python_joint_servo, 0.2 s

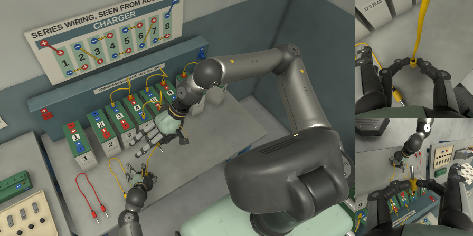R joints 99 30 -79 119 -69 12 96, 430 50 1168, 1 50 -87, 0 87 50, 9, tips 0 -15 128, 23 83 143, 0 11 130, -23 80 145. L joints -10 12 -13 104 -29 -41 96, 506 78 796, 58 -43 -69, -65 -75 -8, 9, tips 0 13 144, 23 -90 139, 0 -14 145, -23 -89 139. Torso joints 812. Base. Camera 48 217 1918, 48 -31 -82, -51 -86 2
right.servo_j([1.726, 0.519, -1.378, 2.075, -1.211, 0.216, 1.670])
right.gripper.move(0.009)
right.move_thumb(0.000, -0.015, 0.128)
right.move_index(0.023, 0.083, 0.143)
right.move_middle(0.000, 0.011, 0.130)
right.move_ring(-0.023, 0.080, 0.145)
left.servo_j([-0.177, 0.212, -0.227, 1.821, -0.512, -0.716, 1.671])
left.gripper.move(0.009)
left.move_thumb(0.000, 0.013, 0.144)
left.move_index(0.023, -0.090, 0.139)
left.move_middle(0.000, -0.014, 0.145)
left.move_ring(-0.023, -0.089, 0.139)
torso.move(0.812)
base.move(0.000, 0.000, 0.000)

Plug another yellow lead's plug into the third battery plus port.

right.gripper.move(0.000)
right.move_thumb(0.000, -0.006, 0.123)
right.move_index(0.023, 0.088, 0.140)
right.move_middle(0.000, -0.002, 0.122)
left.gripper.move(0.000)
left.move_thumb(0.000, -0.007, 0.133)
left.move_index(0.023, -0.084, 0.143)
left.move_middle(0.000, 0.018, 0.128)
left.move_ring(-0.023, -0.082, 0.143)
